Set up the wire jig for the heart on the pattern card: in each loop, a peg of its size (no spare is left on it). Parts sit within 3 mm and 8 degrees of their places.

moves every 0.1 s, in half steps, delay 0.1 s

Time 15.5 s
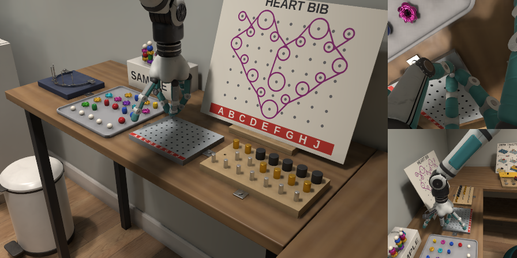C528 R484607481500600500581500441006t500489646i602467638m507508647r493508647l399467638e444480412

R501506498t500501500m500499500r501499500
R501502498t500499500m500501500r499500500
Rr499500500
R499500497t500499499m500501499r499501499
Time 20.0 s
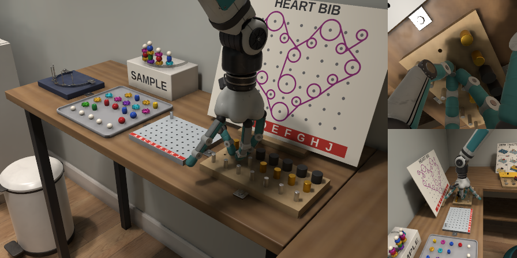C528 R522607428500600500578500437006t500490648i611464631m507509648r493509648l387464629e465470386

R498492499i497501502m499499497l504501504
R498478499i497501503l504501504
R489462504t500503498m499498498r502497498
R470454513i496501503l503501502
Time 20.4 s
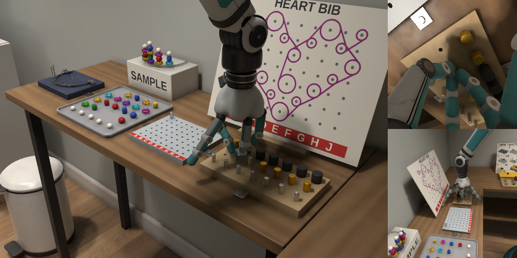C528 R522606428500600500578500437006t500489647i609465633m507509647r493508647l390465632e465469386

R452458525i498501502
R435474535
R426490540500502500500i498501501
R425496541i500500499
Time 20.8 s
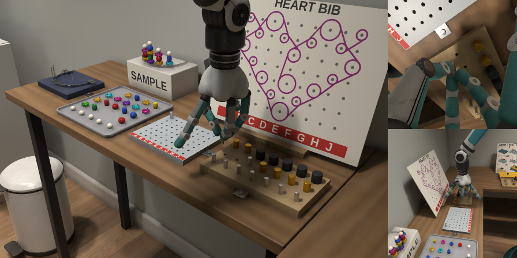C528 R512597434500600500578500437006t500489646i606465635m507509647r494508647l397467638e458461387

R425502541500500500500i500500499
R425510541i497501502
R431518537
R437526534
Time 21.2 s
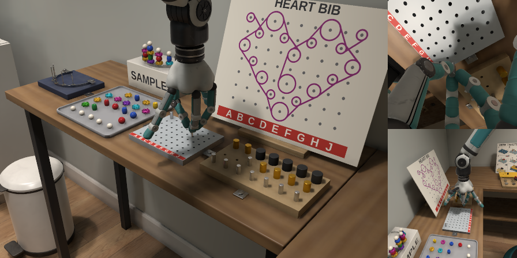C528 R495598443501600500577499437006t500489646i605466636m507509647r494508647l398467638e450459393

R455528524
R478522510
R496512500
R499504497
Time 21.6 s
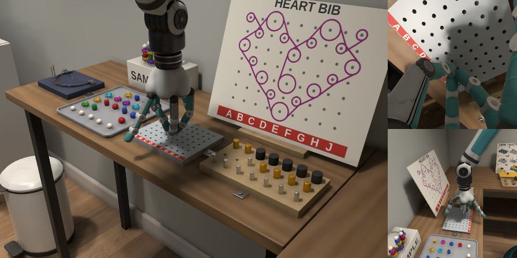C528 R486604449500600500577499437006t500489646i601467638m507509647r494508647l398467638e447461398

hold
hold
hold
R500500496
R500502496
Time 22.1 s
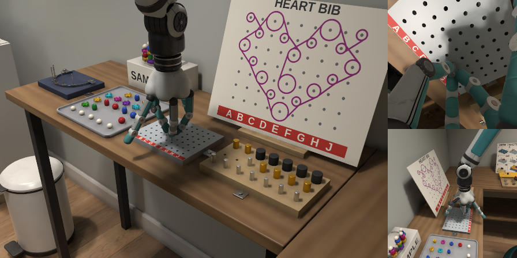C528 R485605449500600500577500437006t500489646i601467638m507509647r494508647l398467638e447462399

R500504496
R501506498
R501506498
R499504497
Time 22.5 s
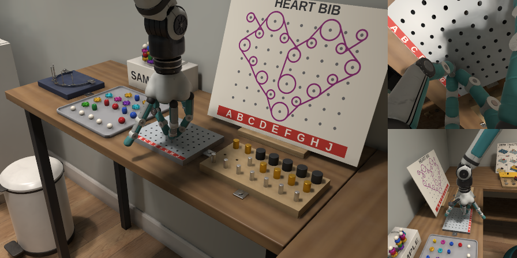C528 R485606449500600500577500437006t500489646i601467638m507509647r494508647l398467638e447463399

hold
hold
hold
R501502498
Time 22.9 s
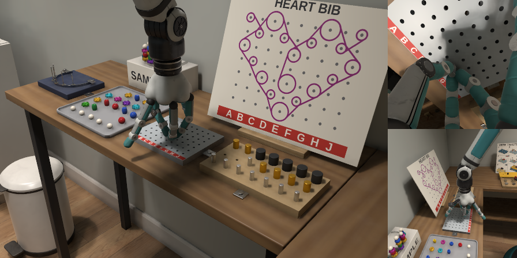C528 R485607449500600500577500437006t500489646i601467638m507509647r494508647l398467638e447463399

R501506498t500502499m499498499r501497498l496499497
R501506498t500501500m500499500r500499500l499500499
Rt500499500m500501500r500501500l500499500
R499500497m500501500r500501500l500499500
